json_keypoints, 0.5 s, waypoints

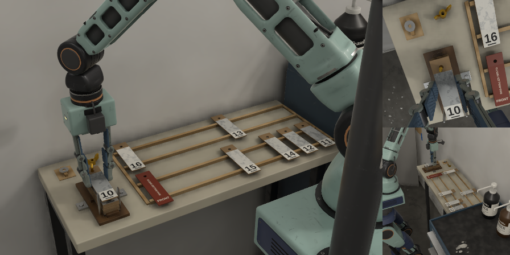R 465 318 66, 0 -1 -100, -1 -100 1, 35. Base. Camera -452 579 738, 76 -41 -51, -48 -88 -1
{"arm": {"points": [465.0, 319.0, 186.1, 465.4, 345.6, 65.9, 465.1, 290.6, 66.3]}, "base": [0.0, 0.0, 0.000]}

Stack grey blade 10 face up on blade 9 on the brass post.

{"arm": {"points": [465.0, 319.0, 175.5, 465.4, 341.2, 55.3, 465.2, 295.0, 55.7]}, "base": [-0.2, -0.2, 0.000]}
